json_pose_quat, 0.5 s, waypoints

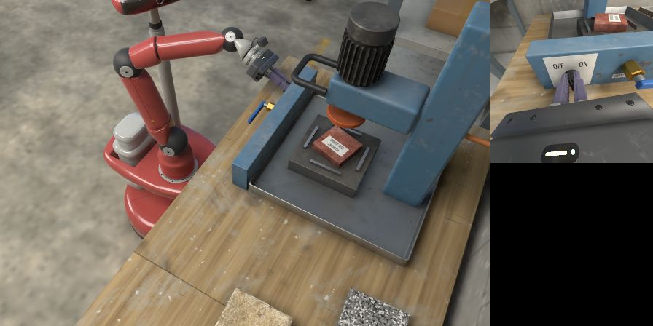R 446 152 920, 93 -6 -37, 0 -99 17, 10. Camera 821 -764 1849, -29 51 -81, 87 50 1
{"arm": {"position": [0.446, 0.152, 0.920], "rotation": [0.071, 0.825, 0.048, 0.558], "gripper": 0.010}}

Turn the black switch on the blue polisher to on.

{"arm": {"position": [0.446, 0.148, 0.920], "rotation": [-0.089, 0.823, -0.060, 0.557], "gripper": 0.000}}
